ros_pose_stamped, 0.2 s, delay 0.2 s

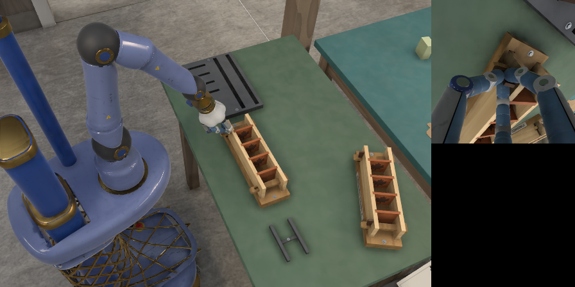R 412 -65 77, 36 -9 -93, 90 -22 37, 3, tips 0 -7 146, 9 5 147, -9 5 146. Base. Camera -102 -747 1153, 34 48 -81, 81 -59 -1
pose: {position: {x: 0.4120, y: -0.0653, z: 0.0766}, orientation: {x: 0.773, y: 0.606, z: 0.117, w: 0.147}}
gripper: {position: 0.0028}
thumb: {thumb_x: 0.0000, thumb_y: -0.0071, thumb_z: 0.1457}
index: {index_x: 0.0088, index_y: 0.0052, index_z: 0.1465}
middle: {middle_x: -0.0095, middle_y: 0.0053, middle_z: 0.1464}
base: {forward: 0.0000, left: 0.0000, turn_left: 0.000}

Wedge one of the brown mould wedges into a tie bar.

pose: {position: {x: 0.4067, y: -0.0633, z: 0.0780}, orientation: {x: 0.772, y: 0.607, z: 0.117, w: 0.146}}
gripper: {position: 0.0091}
thumb: {thumb_x: 0.0000, thumb_y: -0.0118, thumb_z: 0.1455}
index: {index_x: 0.0114, index_y: 0.0065, index_z: 0.1459}
middle: {middle_x: -0.0126, middle_y: 0.0067, middle_z: 0.1456}
base: {forward: 0.0000, left: -0.0001, turn_left: 0.000}
